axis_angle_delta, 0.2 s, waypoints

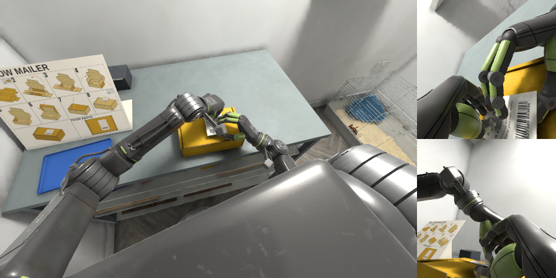R 379 -206 109, 56 77 -30, 51 -3 86, 30, tips 14 21 124, 21 66 125, 3 66 125, -13 66 122, -28 69 110. L 450 -213 92, 24 -5 -97, -38 92 -14, 9, tips 15 -35 124, 21 -59 126, 4 -60 126, -12 -60 122, -28 -62 109. Base. Head -24 59. Camera 82 -28 601, 47 -21 -86, -41 -91 0

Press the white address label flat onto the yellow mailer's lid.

right position: -0.7 0.1 0.0; rotation: -0.17 0.94 0.31 0.1; gripper: 2.5; thumb: 0.3 0.6 0.0; index: 0.0 0.0 0.0; middle: 0.0 0.0 -0.1; ring: 0.0 0.0 0.0; little: 0.0 0.0 0.0
left position: 0.0 0.2 -1.0; rotation: 0.50 0.87 0.01 0.7; gripper: 1.2; thumb: 0.6 0.4 0.2; index: 0.0 0.0 0.0; middle: 0.0 0.1 0.0; little: 0.0 0.0 0.0
base: 0.0 0.0 0.0
